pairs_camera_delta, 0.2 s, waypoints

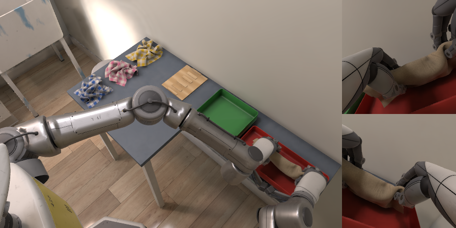R 458 216 910, 30 13 95, 65 -75 -10, 0, tips 18 48 132, 24 64 136, 7 63 135, -11 57 132. L 374 152 979, 49 29 82, -56 83 4, 18, tips 16 -32 134, 25 -67 136, 6 -66 135, -11 -67 132. Base. Camera 968, -7 -56 -83

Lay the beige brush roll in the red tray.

R: position x=-2 y=+4 z=+1 rotation rx=-0.8 ry=-0.6 rz=+0.6 thumb thumb_x=+1 thumb_y=+15 thumb_z=-7 index index_x=-1 index_y=-13 index_z=-5 middle middle_x=-1 middle_y=-6 middle_z=-3 ring ring_x=+0 ring_y=+0 ring_z=+0 | L: position x=-2 y=+4 z=+0 rotation rx=-0.9 ry=-0.4 rz=+0.5 grip=-15 thumb thumb_x=+0 thumb_y=-3 thumb_z=-1 index index_x=+0 index_y=+3 index_z=-1 middle middle_x=+0 middle_y=+1 middle_z=+0 ring ring_x=+0 ring_y=+0 ring_z=+0 | base forward=+0 left=+0 turn_left=+0.0
